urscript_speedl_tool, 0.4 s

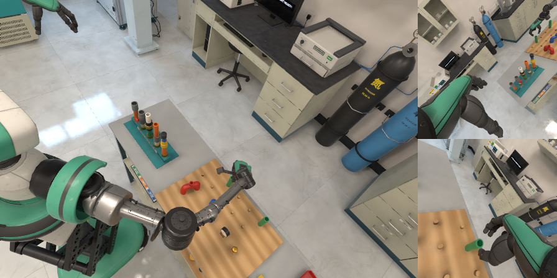R 268 979 475, 0 100 0, 22 0 97, 37, tips 15 21 124, 24 73 125, 6 73 125, -10 40 66, -22 39 59. L -474 546 796, 0 100 0, -92 0 -38, 96, tips 15 12 123, 21 -106 124, 4 -106 125, -13 -107 122, -28 -104 102. Base. Camera 1111, 12 82 56, 99 -15 0

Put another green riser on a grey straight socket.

speedl(in_tool([-0.001, -0.001, 0.010, 0.00, 0.00, 0.01]), a=5) # right
rq_move(158) # right
set_thumb([0.000, 0.000, 0.000]) # right
set_index([0.000, 0.000, 0.000]) # right
set_middle([0.000, 0.000, 0.000]) # right
set_ring([0.000, 0.000, 0.000]) # right
set_little([0.000, 0.000, 0.000]) # right
speedl(in_tool([0.000, 0.000, 0.000, 0.00, 0.00, 0.00]), a=5) # left
rq_move(0) # left
set_thumb([0.000, 0.000, 0.000]) # left
set_index([0.000, 0.000, 0.000]) # left
set_middle([0.000, 0.000, 0.000]) # left
set_ring([0.000, 0.000, 0.000]) # left
set_little([0.000, 0.000, 0.000]) # left
set_base([0.000, 0.000, 0.000])
